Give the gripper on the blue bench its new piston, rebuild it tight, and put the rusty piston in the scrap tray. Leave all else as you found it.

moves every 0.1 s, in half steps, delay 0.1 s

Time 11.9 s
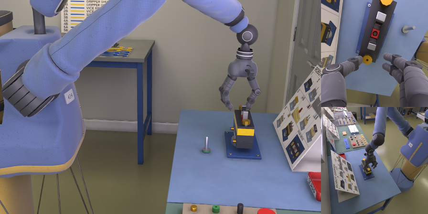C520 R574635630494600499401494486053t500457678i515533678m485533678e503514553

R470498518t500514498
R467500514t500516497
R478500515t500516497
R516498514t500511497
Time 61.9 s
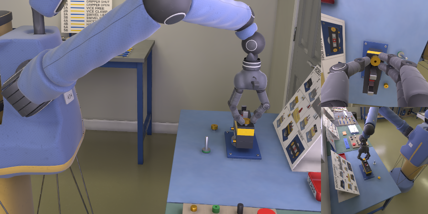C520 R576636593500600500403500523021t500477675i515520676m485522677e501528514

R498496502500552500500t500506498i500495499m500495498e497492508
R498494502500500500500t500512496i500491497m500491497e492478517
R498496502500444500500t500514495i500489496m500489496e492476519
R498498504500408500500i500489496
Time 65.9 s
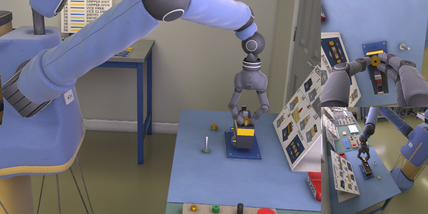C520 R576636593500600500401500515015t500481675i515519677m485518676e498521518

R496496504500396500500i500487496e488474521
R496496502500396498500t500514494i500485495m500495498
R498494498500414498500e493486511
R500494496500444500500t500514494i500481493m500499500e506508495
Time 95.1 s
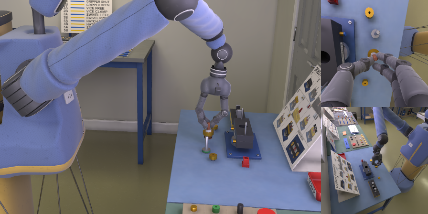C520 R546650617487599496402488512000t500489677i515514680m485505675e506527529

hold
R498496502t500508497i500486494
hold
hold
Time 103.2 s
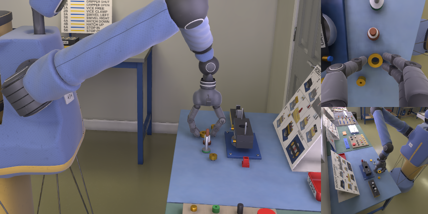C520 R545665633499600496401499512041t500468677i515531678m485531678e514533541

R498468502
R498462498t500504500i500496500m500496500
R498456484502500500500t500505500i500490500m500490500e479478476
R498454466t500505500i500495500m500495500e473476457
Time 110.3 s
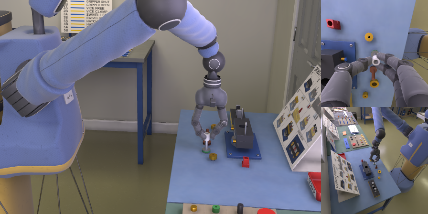C520 R543653598497600500401497512008t500484677i515515678m485514678e497528507

R496532502
R498524502
R498514500
R498504502t500506498i500494498m500496499
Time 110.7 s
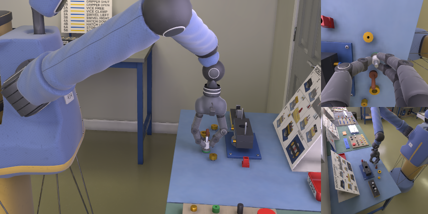C520 R543661598497600500401497512008t500484677i515515678m485514678e500533507

Rt500502499i500498499m500499499
Rt500499500i500501500m500501500
Rt500498500i500502500m500502500
Rt500497500i500503500m500503500
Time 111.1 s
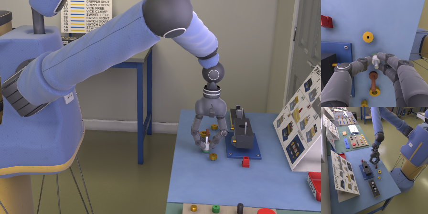C520 R543662598497600500401497512011t500483677i515517678m485515678e500533507

Rt500496500i500504500m500505500
R498498500i500504500
Ri500502500
Rt500499500
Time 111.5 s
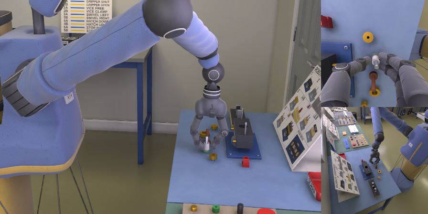C520 R543662598497600500401497512019t500479677i515521678m485520678e500533507

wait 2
R498486502
R496476504498500500500t500501500i500499500m500499500
R497470510495500509500
R496474519492500515500m500499500
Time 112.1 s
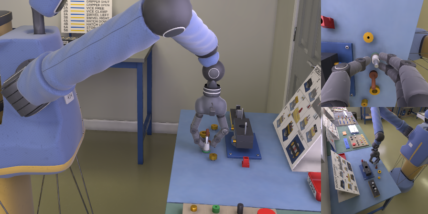C520 R543659598496600499401497512019t500479677i515520678m485520678e500531509

R498482516493500513500t500504499i500497499m500498499
R497490508t500501500i500499500m500500501
Rt500504499i500497499m500497499
Rt500499500i500499500m500499500
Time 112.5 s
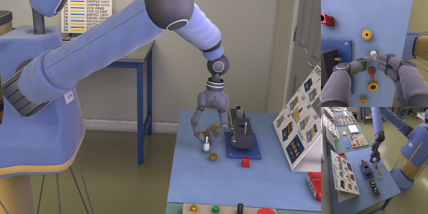C520 R542656600489599496401490512015t500481676i515519678m485519678e501529514

R498496502t500503500i500496500m500496500
Rt500504500i500496500m500496500
Ri500496500m500496500
Rt500504500i500496500m500495500
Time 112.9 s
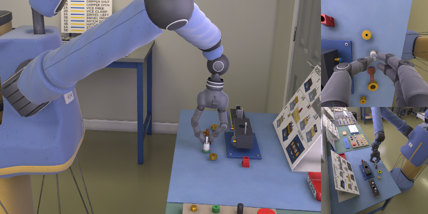C520 R542656600489599496401490512008t500485676i515515678m485515678e501529514

Rt500499500i500496500
Ri500501500m500496500
Rm500495500
Rt500502499i500498499m500499499
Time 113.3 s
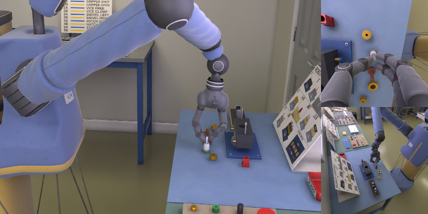C520 R542655600489599496401490512006t500484676i515514678m485510678e501529514

Rt500506498i500494498m500498498
Rt500509497i500491498m500496498
Rt500509497i500491497m500496498
hold
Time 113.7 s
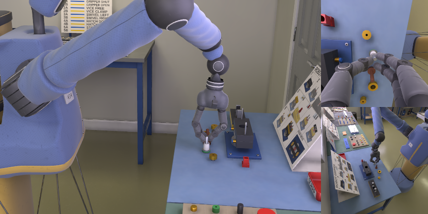C520 R542656600489599496401490512000t500487676i515513678m485506676e501529514

Rm500498499
Ri500491496
hold
hold
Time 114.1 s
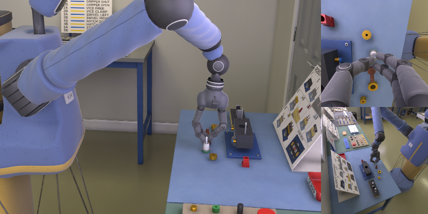C520 R542656600489599496401490512000t500488676i515513678m485504675e501529514

R498494502
R498490500e496494502
R498486500
R500480502
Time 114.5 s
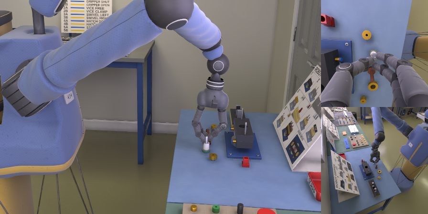C520 R542655600489599496401490512000t500488676i515513678m485504675e501528514

R511462507
R524442513
R545432521
R566430529e502470556
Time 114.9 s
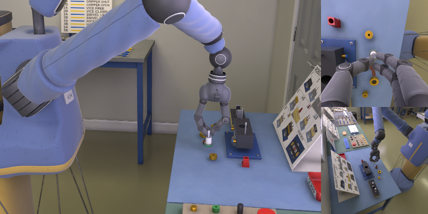C520 R546646601489599496401490512000t500488676i515513678m485504675e499523517

R580436533e510474569
R583446535e517482575
R586454534
R585462535
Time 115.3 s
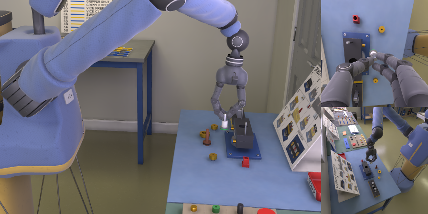C520 R561635607489599496401489512000t500488676i515513678m485504675e501519529

R570478528
R549492521498500498500
R523498511
R507500505
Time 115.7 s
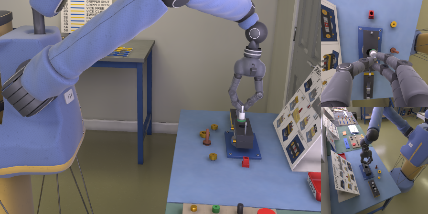C520 R576630613488599496401489512000t500488676i515513678m485504675e505519543

hold
hold
hold
R498508502
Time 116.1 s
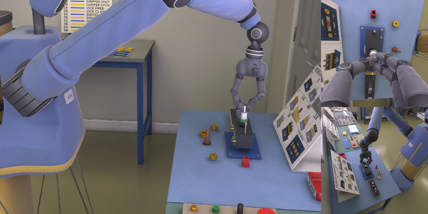C520 R577631613489599495401490512000t500488676i515513678m485504675e505520544

R498520502
R498522502500500502500
R498514502
R498510502
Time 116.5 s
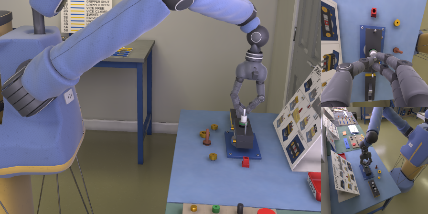C520 R578635613488599496401489512000t500488676i515513678m485504675e507522543

R498508502
R498504502
R498500502
hold
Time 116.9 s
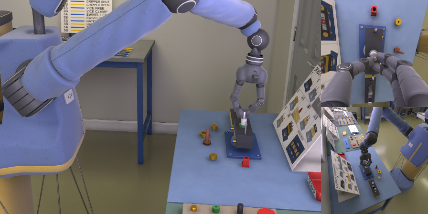C520 R578637613488599496401489512000t500488676i515513678m485504675e508523543

hold
R498506502
R498516502e506510503
R498518502i500490496
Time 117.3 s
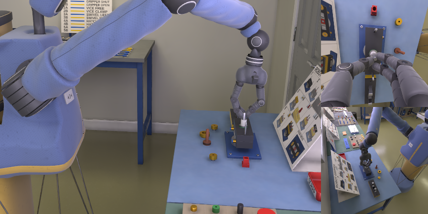C520 R578639613488599496401489512000t500488676i515513678m485504675e508524543

R496514502
R496508502
R496504500t500505498i500492497
Rt500502499i500497499
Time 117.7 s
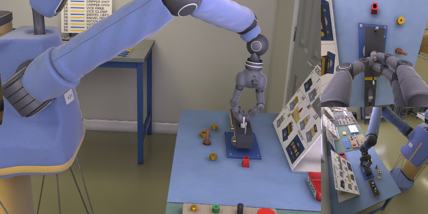C520 R578642613488599496401489512000t500488676i515513678m485504675e509525543

R498498502t500499500i500501500m500501500
Rt500498500i500502500m500503500
Rt500497500i500503500m500504500
Rt500496500i500504500m500505501
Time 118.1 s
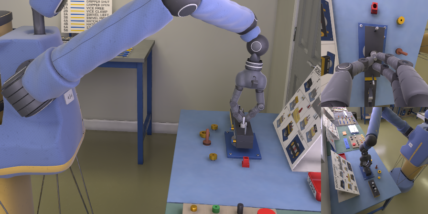C520 R578642613488599496401489512002t500486676i515515678m485506675e509525543

Rt500496501m500509502
Rt500497500m500509502
Rm500508502
Rt500498500
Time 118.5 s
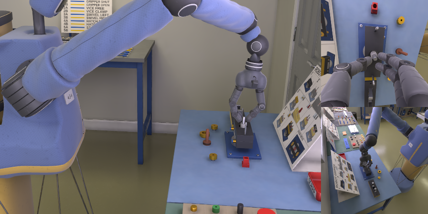C520 R578642613488599496401489512013t500481676i515519678m485516677e509525543

hold
hold
R498490502t500491501i500508500m500510501
R498482502t500486501i500513500m500514501
R496472502t500488500
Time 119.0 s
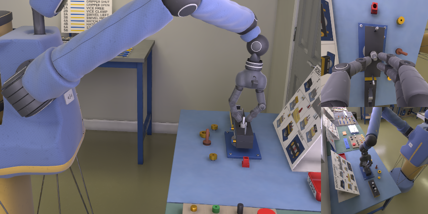C520 R578641613488599496401489512019t500478676i515520678m485520678e509525543

R492468503m500507500
R476472515500500498500
R455484529502500496500
R434508542503500494500
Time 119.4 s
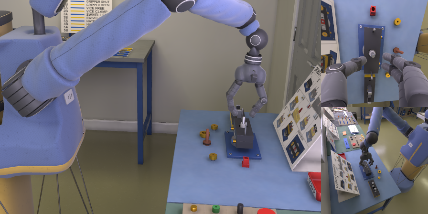C520 R574636615489599496401490512043t500466677i515532679m485532678e506522541

R421532545503500492500e501512470
R417548548503500492500e507518473
R419554550505500493500e514526480
R425562547505500493500
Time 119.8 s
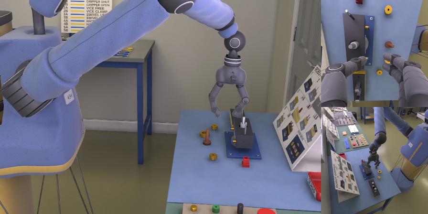C520 R558643625496600498401496512043t500466676i515532679m485532678e507524536

R430566540503500494500
R447558532504500496500
R468542520
R483524510
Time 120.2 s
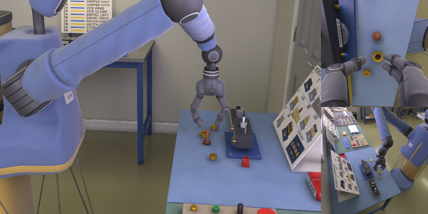C520 R547655632500600499401500512043t500466676i515532679m485532678e510529536

R494508505
hold
hold
hold
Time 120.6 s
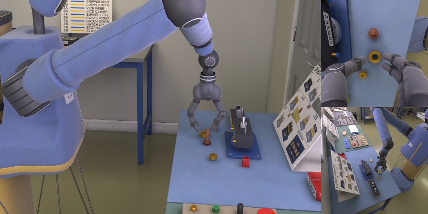C520 R545659633500600500401500512043t500466676i515532679m485532678e512532536

R498512500
R498526500
R498528502
R498518502e506510503
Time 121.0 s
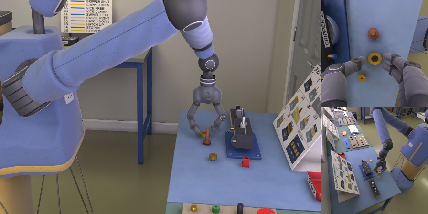C520 R545663633499600500401499512043t500466676i515532679m485532678e513535536

R498508502
R498504502
hold
hold
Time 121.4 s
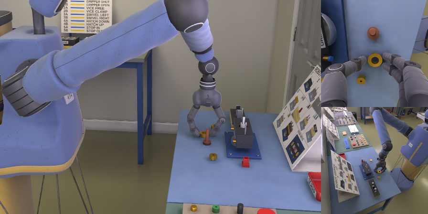C520 R545665633500600500401500512043t500466676i515532679m485532678e514535537

Rt500504500i500495499m500495499
Rt500505500i500494499m500494499
Rt500505500i500494500m500495500
Rt500505500i500495500m500496500
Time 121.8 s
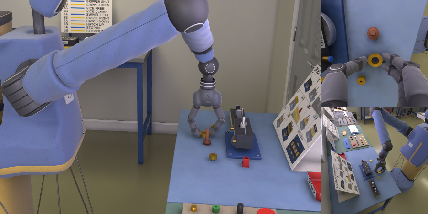C520 R545665633500600500401500512034t500471676i515527678m485527678e514535537

Rt500500501i500501500m500496500
Rt500499500i500501500m500495500
Rt500503499i500497499m500499500
Rt500507498i500494499m500498499
Rt500508498m500498499
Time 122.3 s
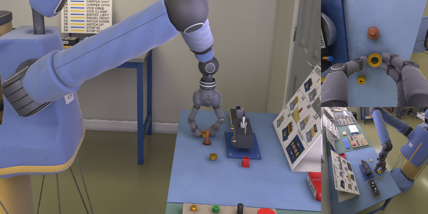C520 R545665633500600500401500512032t500471677i515526678m485525678e514535537

Rt500508498i500495499m500496499
Ri500494499
hold
hold
R498494502i500494498
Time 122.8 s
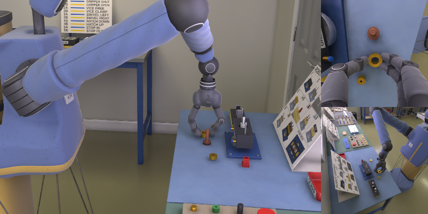C520 R545665633500600500401499512031t500472677i515526678m485525678e514535537

R498490502
R498486502
R500480500
R507464495
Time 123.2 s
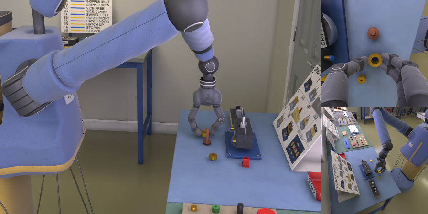C520 R545664633499600500401499512031t500472677i515526678m485525678e513534536

R519446488t500508497m500495498
R534434478t500509497i500493498m500494498
R547430468t500510497i500492498m500493498e474466485
R552432466
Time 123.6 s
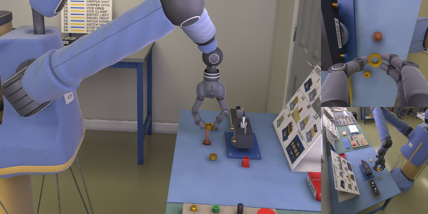C520 R549654630500600500401500512030t500473676i515526678m485525678e510530534

R556434463
R560438461t500509497
R564442460
R564446458
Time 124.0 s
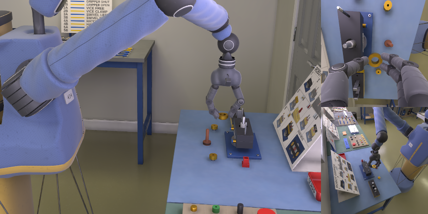C520 R562640621499600501401499512030t500473676i515526678m485525678e505523531

R562452459e491482513
R551472468
R538490478498500498500
R517502488
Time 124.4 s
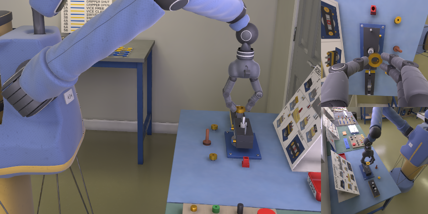C520 R576631612499600501401499512030t500473676i515526678m485525678e503520532

R504500498
hold
hold
hold
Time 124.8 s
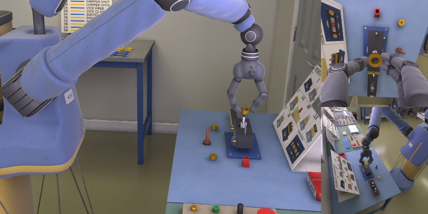C520 R577632611499600500401499512030t500473676i515526678m485525678e503520532

hold
R498514498512498501500
R499528492526498501500
R498534484534500500500
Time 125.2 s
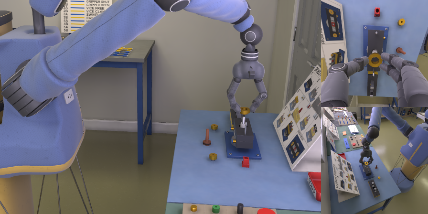C520 R577633611499600503401499511030t500473676i515526678m485525678e503522529

R498530486534500496500
R495524494524500497500
R496516500512500499500
R498512504
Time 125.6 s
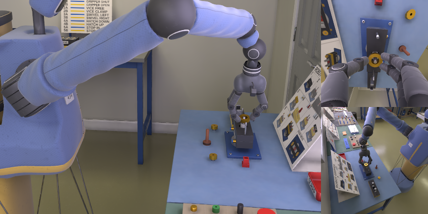C520 R577640609500597524401498511030t500473676i515526678m485525678e502534509

R498508502
R498502504
R499500508
R499500508498500500500
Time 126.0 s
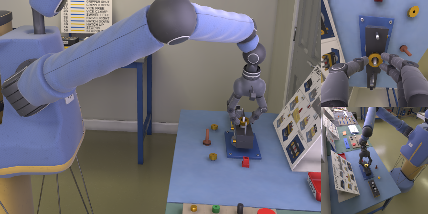C520 R577642609500597526401497511030t500473676i515526678m485525678e502537507

R499500506492500501500
R499498506484500502500
R499498508480500502500e514468567
R499498506482500502500
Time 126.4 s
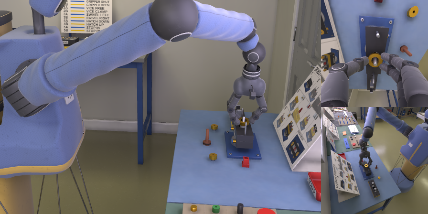C520 R578643610499598518401497511030t500473676i515526678m485525678e505532516

R498498500486500500500
hold
hold
hold
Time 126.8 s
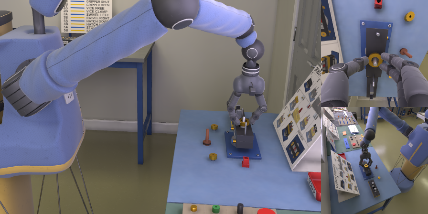C520 R578643610499599511401498511030t500473676i515526678m485525678e505530521

hold
hold
hold
R496498502498500500500
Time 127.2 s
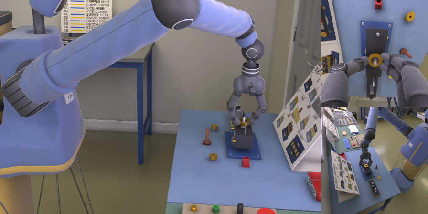C520 R578643610499599511401498511030t500473676i515526678m485525678e505530521

R496498504496500500500i500491497
R499498506494500501500
R499498508494500501500
R499500506492500501500
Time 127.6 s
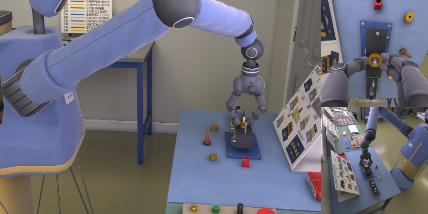C520 R578643611499600508401498511030t500473676i515526678m485525678e506529523

R498502504488500501500
R498502504486500502500
R499502506490500501500
R498504504494500501500
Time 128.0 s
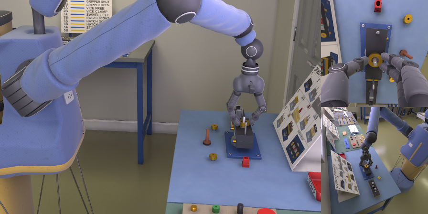C520 R578644611497600500401497511030t500473676i515526678m485525678e508527532

R498506500
hold
hold
hold
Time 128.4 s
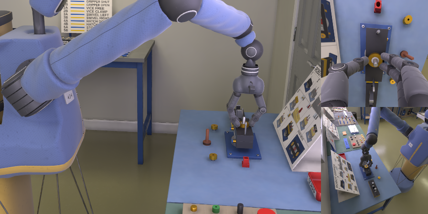C520 R578646611497600498401497511030t500473676i515526678m485525678e508527533

R496498502t500507498i500494498m500495498
Rt500502499i500498499m500498499
R498498502t500499500i500501500m500501500
Rt500498500i500502500m500502500
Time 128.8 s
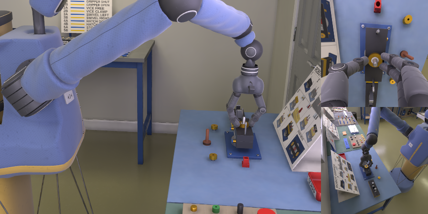C520 R578646611497600498401497511031t500472676i515526678m485525678e508527533

Rt500497500i500503500m500504500
Rt500497500i500503500m500504500
hold
hold
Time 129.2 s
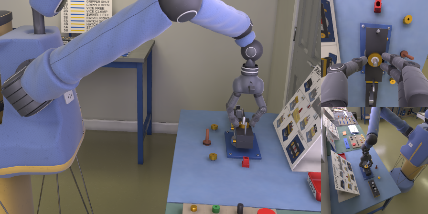C520 R578646611497600498401497511037t500469676i515529678m485528678e508527533

Ri500501500
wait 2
R498488502
R498480502
R498470502m500501500
R496466498500502500500t500504500i500496500m500497500
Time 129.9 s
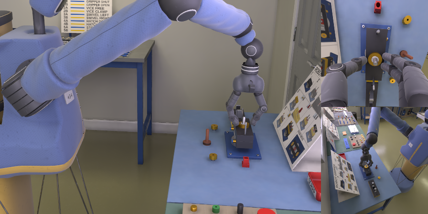C520 R578644611497600498401497511040t500468677i515531678m485529678e508527533

R494456485500506500500t500505500i500495500m500496500
R494450464500512498500t500505500i500495500
R491456439500520498500t500505500i500495500m500496500e470484451
R488470417502528498500t500505500i500495500m500496500e468494433
